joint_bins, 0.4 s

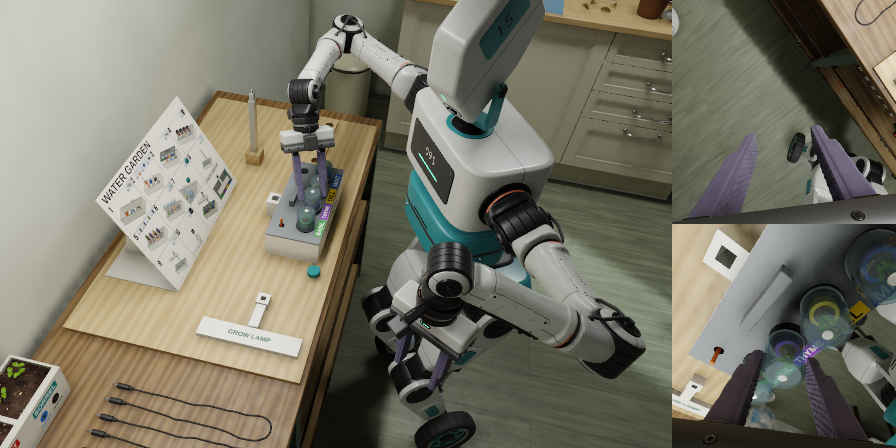R joints 108 69 -106 125 -69 67 -38, 361 -178 142, 0 42 -91, -100 0 0, 48. L joints 150 78 -120 103 -72 115 -124, 350 441 291, 0 0 -100, 51 -86 0, 60. Torso joints 327. Base. Camera 684 875 1148, -25 -66 -71, -95 29 6

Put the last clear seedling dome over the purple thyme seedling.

125 127 126 129 123 125 129 90 128 128 128 128 128 128 128 120 128 128 128 128
